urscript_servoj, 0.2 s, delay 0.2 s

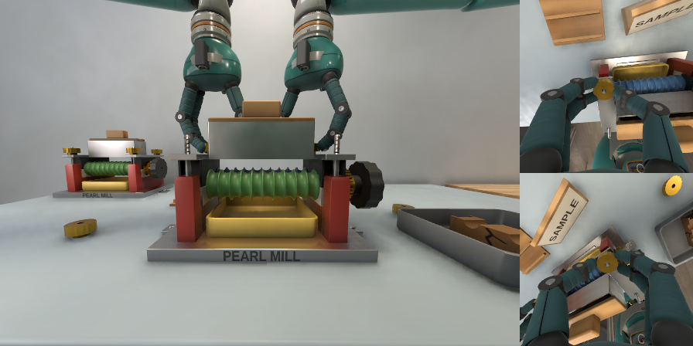R joints 125 55 -71 100 -73 98 19, 475 -78 129, -1 0 -100, -55 -84 0, 27, tips 0 -22 144, 12 21 145, -12 23 146. L joints 131 57 -79 103 -70 92 -24, 472 78 126, 0 0 -100, -15 -99 0, 17, tips 0 16 144, 12 -19 146, -12 -17 145. Torso joints 379. Base. Head 1 6. Camera 186 1 106, 99 1 -10, 1 -100 0
servoj([2.1808, 0.9634, -1.2324, 1.7536, -1.2672, 1.7146, 0.3232]) # right
rq_move(200) # right
set_thumb([0.000, -0.022, 0.144]) # right
set_index([0.012, 0.021, 0.145]) # right
set_middle([-0.012, 0.023, 0.146]) # right
servoj([2.2801, 0.9974, -1.3772, 1.7891, -1.2174, 1.6115, -0.4164]) # left
rq_move(220) # left
set_thumb([0.000, 0.016, 0.144]) # left
set_index([0.012, -0.019, 0.146]) # left
set_middle([-0.012, -0.017, 0.145]) # left
set_torso([0.379])
set_base([0.000, 0.000, 0.0000])
set_head([0.0119, 0.1010])

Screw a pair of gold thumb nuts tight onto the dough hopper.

servoj([2.1772, 0.9615, -1.2287, 1.7512, -1.2703, 1.7170, 0.2857]) # right
rq_move(248) # right
set_thumb([0.000, 0.018, 0.120]) # right
set_index([0.012, -0.013, 0.130]) # right
set_middle([-0.012, -0.012, 0.130]) # right
servoj([2.2782, 1.0019, -1.3743, 1.7863, -1.2219, 1.6143, -0.4441]) # left
rq_move(251) # left
set_thumb([0.000, -0.019, 0.121]) # left
set_index([0.012, 0.011, 0.132]) # left
set_middle([-0.012, 0.010, 0.132]) # left
set_base([0.000, 0.000, -0.0005])
set_head([0.0090, 0.1007])
